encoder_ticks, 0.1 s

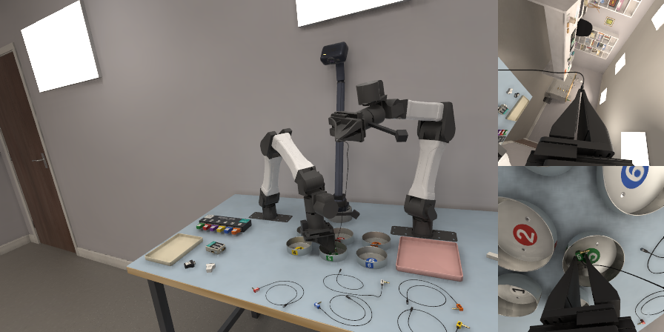R joints 53 23 102 51 90 109, 266 37 813, 5 6 -100, 83 55 8, 16. L joints 32 -20 98 19 91 -84, 424 126 1222, 85 -51 -14, 17 2 99, 4. Camera 1146 305 1361, -82 -52 -24, -50 86 -14
2648,2314,3204,2625,3078,3288,16,2414,1825,3168,2266,3083,1092,4

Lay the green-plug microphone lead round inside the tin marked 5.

2648,2314,3203,2628,3077,3277,16,2414,1825,3168,2266,3083,1092,1
